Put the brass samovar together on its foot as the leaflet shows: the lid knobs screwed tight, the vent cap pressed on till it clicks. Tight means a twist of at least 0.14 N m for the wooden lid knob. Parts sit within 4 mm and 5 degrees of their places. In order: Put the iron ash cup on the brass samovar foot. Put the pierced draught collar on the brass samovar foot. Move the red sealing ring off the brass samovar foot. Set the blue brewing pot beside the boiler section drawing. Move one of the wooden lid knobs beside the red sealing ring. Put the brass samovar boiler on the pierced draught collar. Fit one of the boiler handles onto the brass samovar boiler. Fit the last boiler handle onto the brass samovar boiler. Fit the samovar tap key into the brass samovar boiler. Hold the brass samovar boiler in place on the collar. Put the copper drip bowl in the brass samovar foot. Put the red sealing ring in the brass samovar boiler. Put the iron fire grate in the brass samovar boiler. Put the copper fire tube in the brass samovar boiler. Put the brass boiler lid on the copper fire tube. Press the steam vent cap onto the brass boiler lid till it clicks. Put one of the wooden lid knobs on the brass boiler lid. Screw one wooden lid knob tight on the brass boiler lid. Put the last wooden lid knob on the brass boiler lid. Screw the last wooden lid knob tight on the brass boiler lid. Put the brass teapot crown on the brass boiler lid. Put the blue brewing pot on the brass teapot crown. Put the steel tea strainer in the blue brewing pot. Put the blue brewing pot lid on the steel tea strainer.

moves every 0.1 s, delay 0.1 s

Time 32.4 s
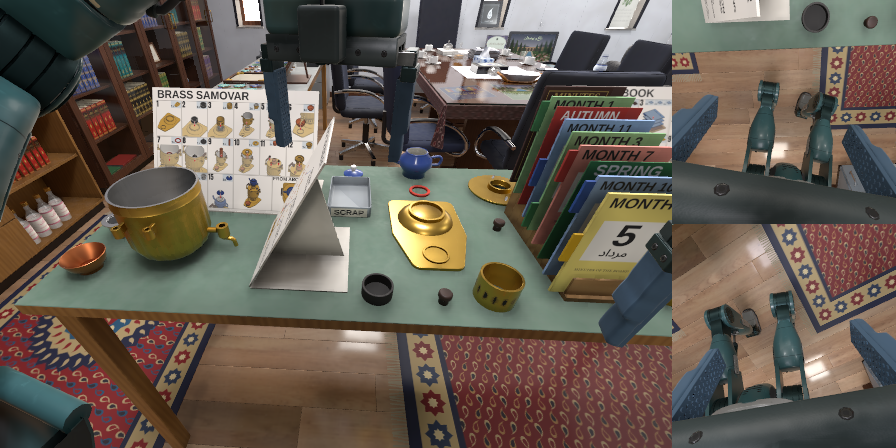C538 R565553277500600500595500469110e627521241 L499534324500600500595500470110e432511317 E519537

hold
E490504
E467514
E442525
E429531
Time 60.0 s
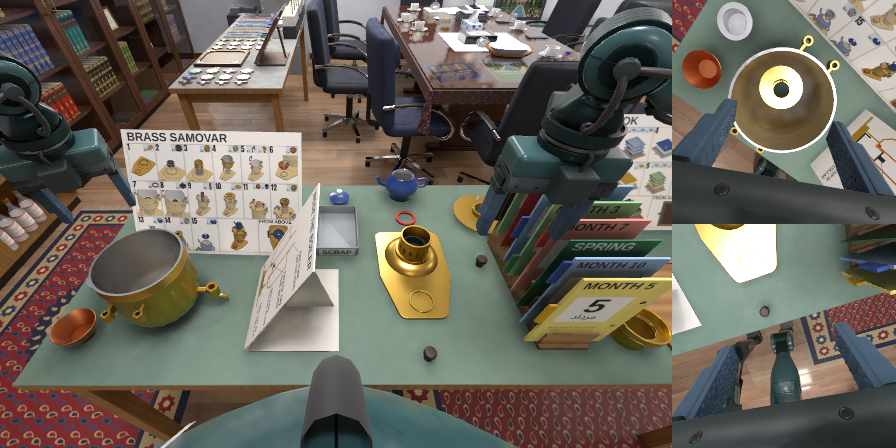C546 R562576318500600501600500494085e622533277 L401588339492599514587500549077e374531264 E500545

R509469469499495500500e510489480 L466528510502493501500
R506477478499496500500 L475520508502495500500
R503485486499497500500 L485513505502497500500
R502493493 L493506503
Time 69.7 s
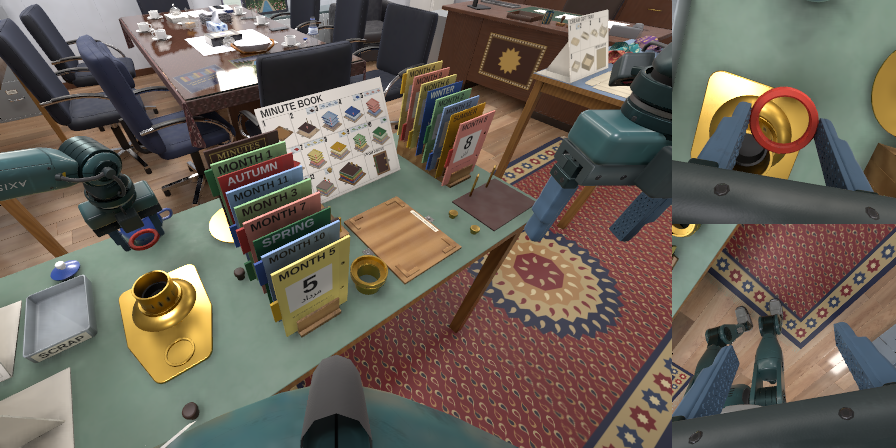C546 R565563306500600500600500501085e627529269 L401616351486598515572500569057e380539276 E500545

L533476468499491500500
L535481466499490499500
L537487465499490499500
L538493464499490500500e502494503
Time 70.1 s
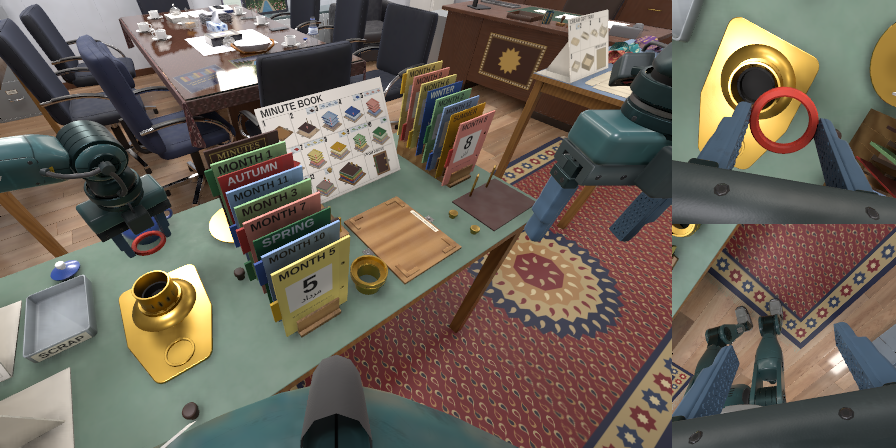C546 R565563306500600500600500501085e627529269 L416607337484598513562499578057e378535274 E500545

L539497463499490500500e506495508
L539499463499490500500e508496511
L539500463499490500500e510498514
L539500463500490499500e514498517
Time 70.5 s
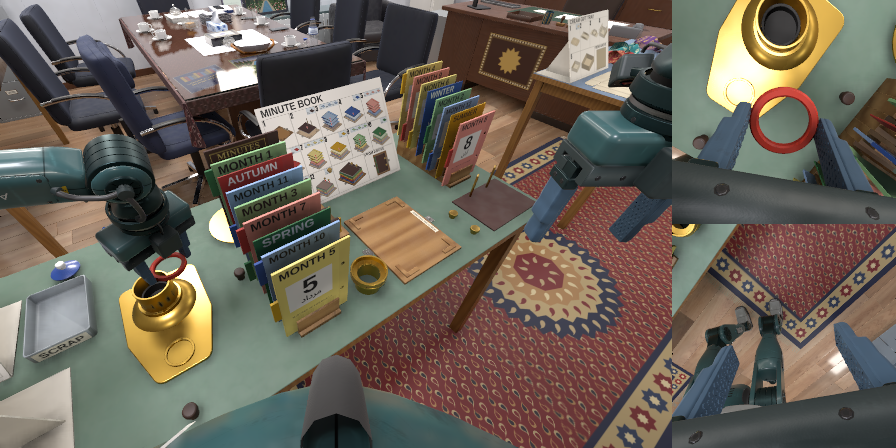C546 R565563306500600500600500501085e627529269 L432605322482598510550500587057e382534278 E500545

L538502463500490499500
L538506464500489499500
L537512465499489500500
L532523470499490500500
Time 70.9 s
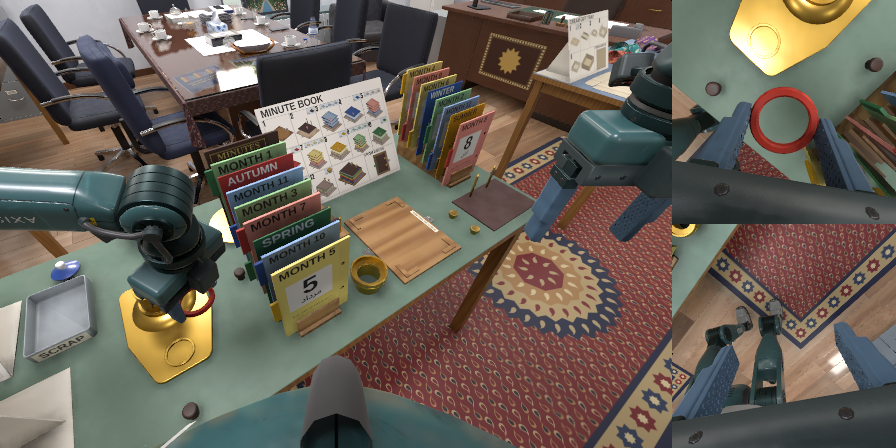C546 R565563306500600500600500501085e627529269 L449607306481598508536499593057e390535288 E500545

L526535475499491500500
L516545483500492499500
L509550491500494499500e515530509
L503552496500495499500e511527505
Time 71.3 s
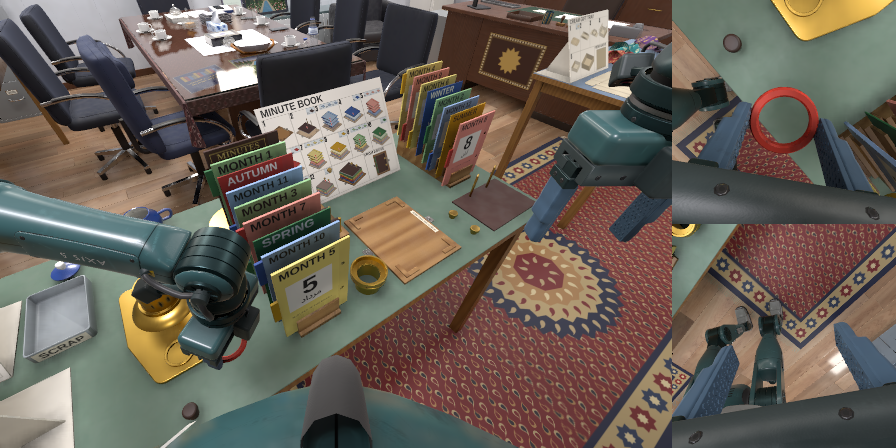C546 R565564306500600500600500501085e627529269 L458620298480598505525500597057e398543295 E500545

L501551499500496499500
L500547500501497500500
L500541500501497500500
L500529500
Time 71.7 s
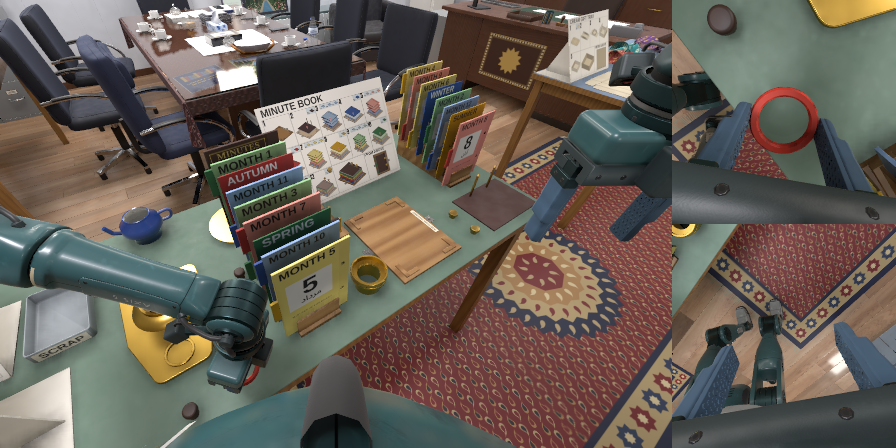C546 R565563306500600500600500501085e627529269 L459642297480598504519500598057e403555296 E500545

L500517500
L500508500
hold
hold
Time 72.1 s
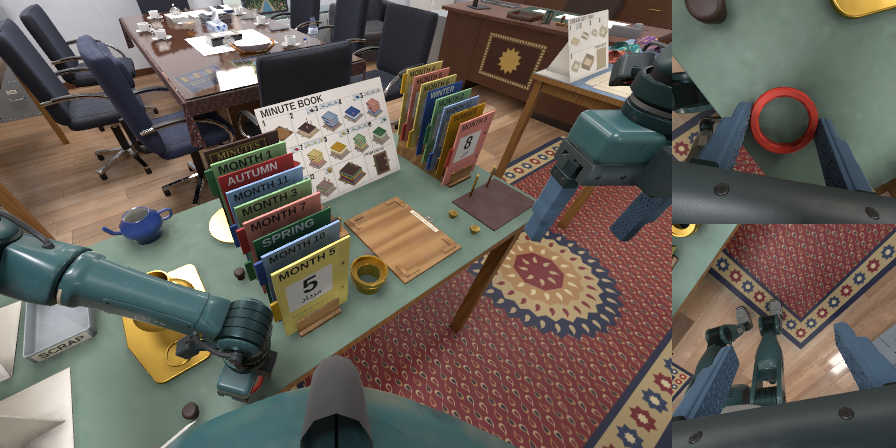C546 R565563306500600500600500501085e627529269 L459651297480598504517500599057e405561296 E500545

hold
L500501500
L500503500
L500505500
L500506500
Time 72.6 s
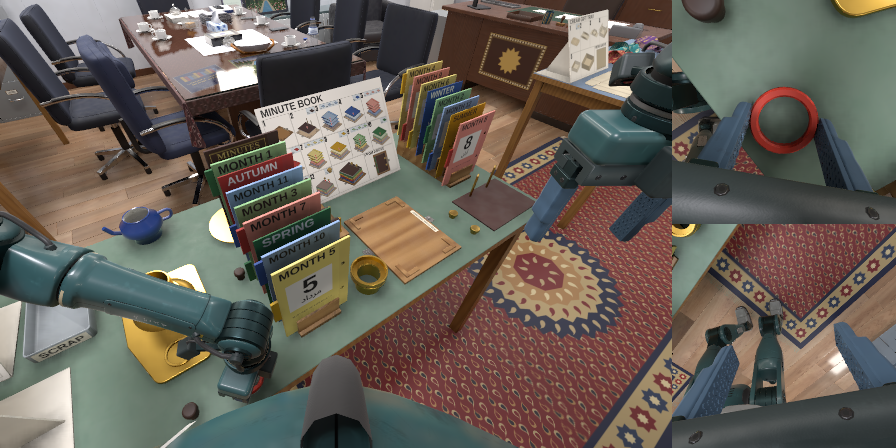C546 R565563306500600500600500501085e627529269 L459652297480598504517500599057e405561296 E500545

L500505500
L500504500
hold
L500503500500500499500
hold
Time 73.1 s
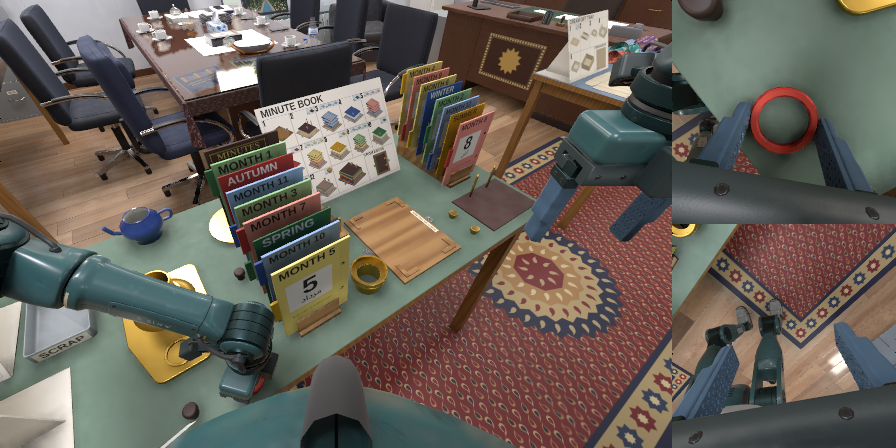C546 R565563306500600500600500501085e627529269 L459653297480598503517500598057e405562296 E500545

hold
L500501500
L500500500500500499519
hold
hold
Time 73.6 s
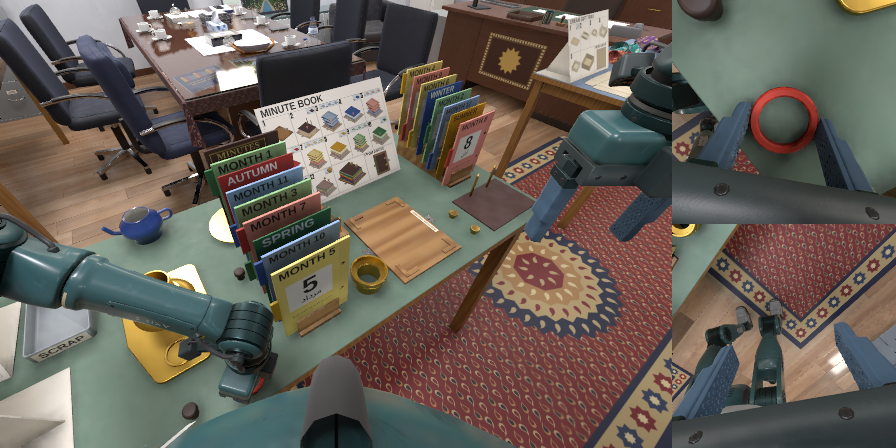C546 R565563306500600500600500501085e627529268 L459653297480598503518501598062e405562296 E500545

hold
hold
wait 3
L500494500
L499485501500499500504
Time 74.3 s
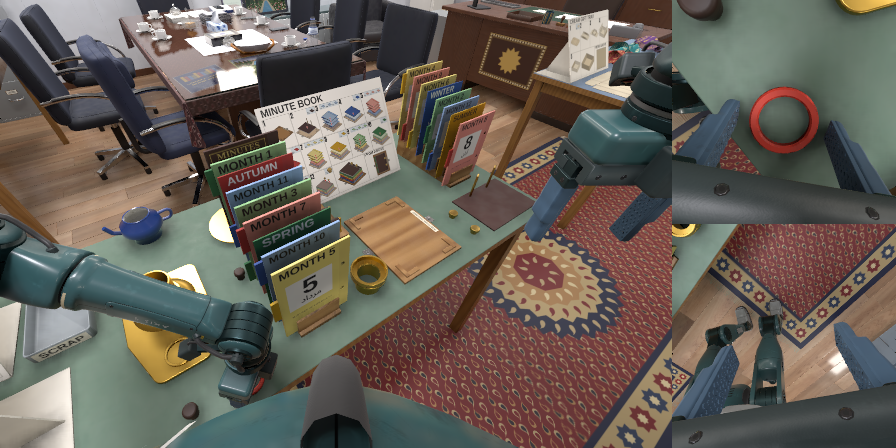C546 R565563306500600500600500501085e627529269 L459653297481598503517500598076e405562296 E500545

L496473502500498500500
L493462502501496499500
L489454503501494498500
L486451505500492497500e475468487
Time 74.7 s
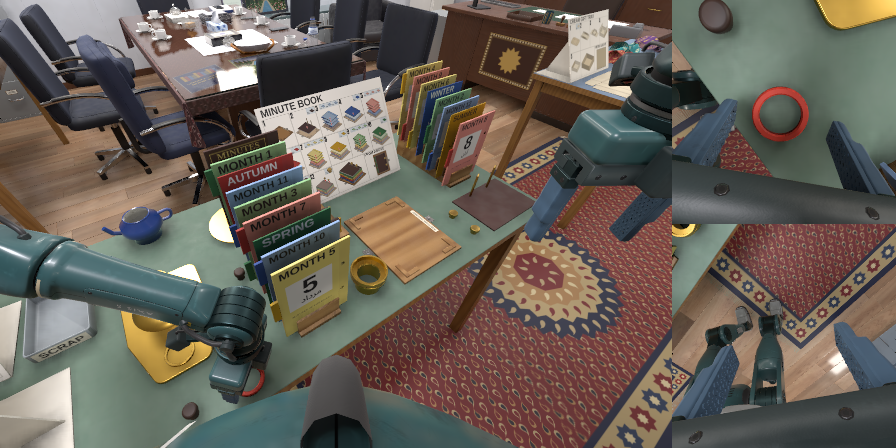C546 R565563306500600500600500501085e627529268 L457642297481598503514499599080e400556294 E500545

L484449506500491497500
L484449506500490497500
L484449505500490497500
L485449505500491498505
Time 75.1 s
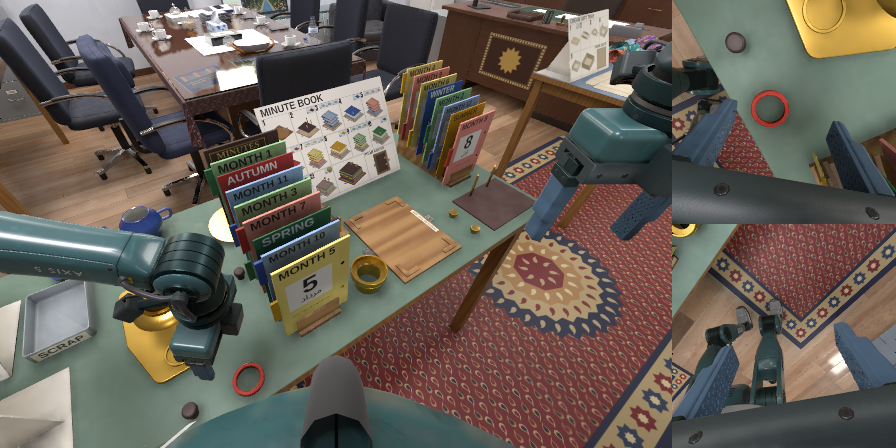C546 R565563306500600500600500501085e627529269 L451620299486599502502498600080e389542287 E500545

L485449506500491498500
L484449506500490497500e484478476
L484449506500490497500
L484449506500491497500
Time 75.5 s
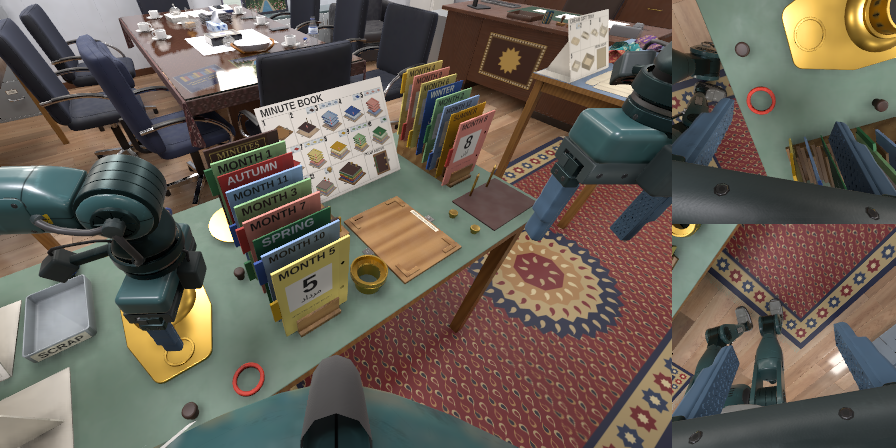C546 R565563306500600500600500501085e627529268 L445598301490599501488498599085e380533276 E500545

L485449506500491497500
L485449506500491497500
L484449506500490497500
L483449507500490497505e496487487
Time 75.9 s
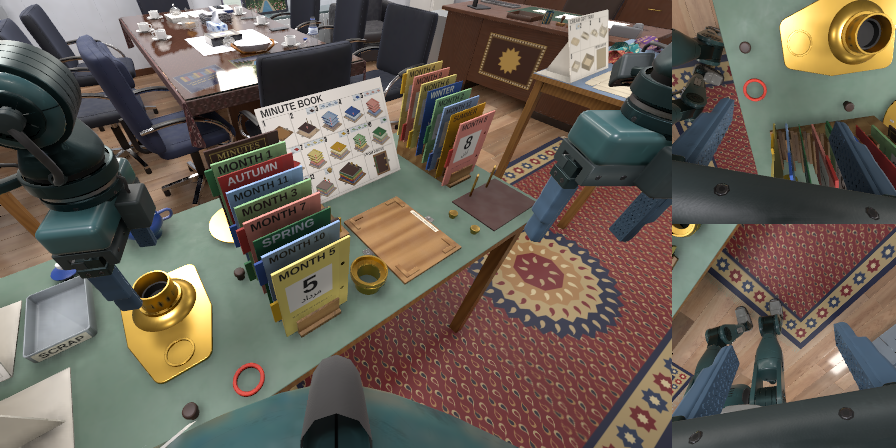C546 R565563306500600500600500501085e627529268 L438577304495600501474498597085e376528267 E500545

L480452508500489497500e497488488
L475455510501488497500e496492487
L468461512502485496500
L463468514503484496500
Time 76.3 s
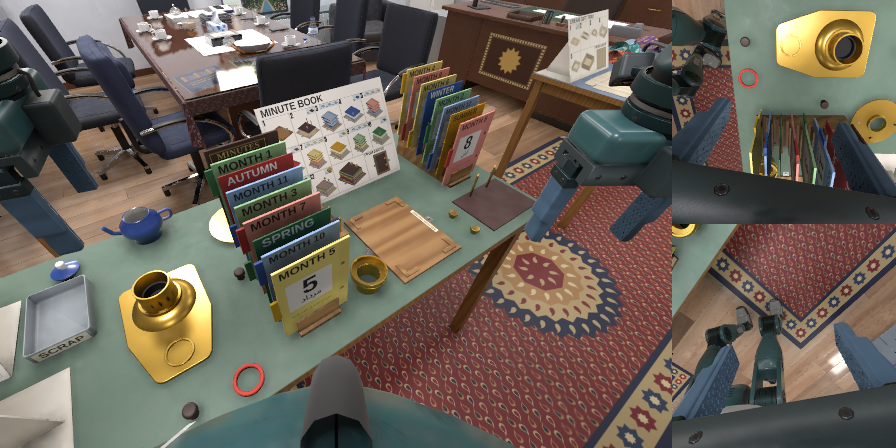C546 R565563306500600500600500501085e627529269 L429556307500600501459499591090e374523261 E500545

L458478516504483496500
L455486517504483496504
L454494518504482496500
L453498518505482497504
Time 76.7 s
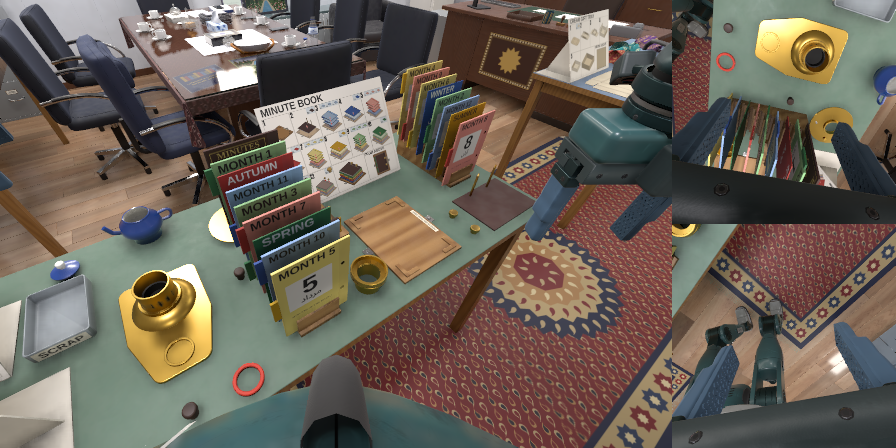C546 R565563306500600500600500501085e627529269 L409545314506599508435498576094e371526254 E500545

L452500519505483497500
L452500519505483497500
L453501519505482497500
L452503519505482497505e498502493
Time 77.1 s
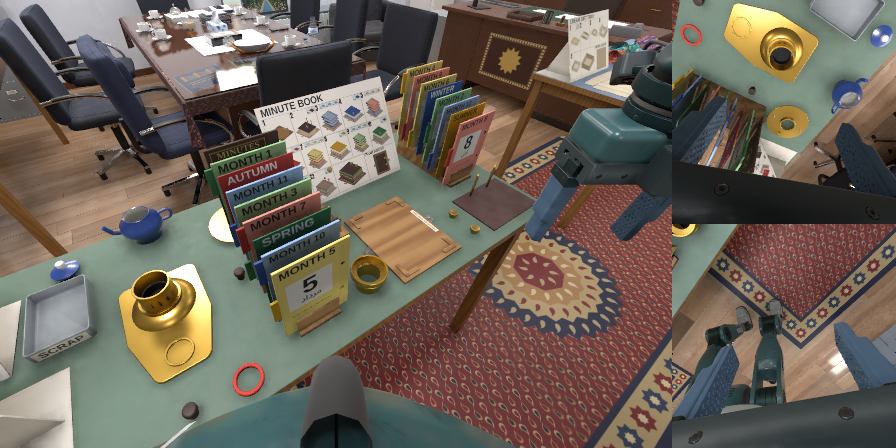C546 R565563306500600500600500501085e627529269 L392544320509598515420498559096e369529251 E500545

L453508518505483497500
L453513518506483497500
L454521518506483498500
L456527518505483499504
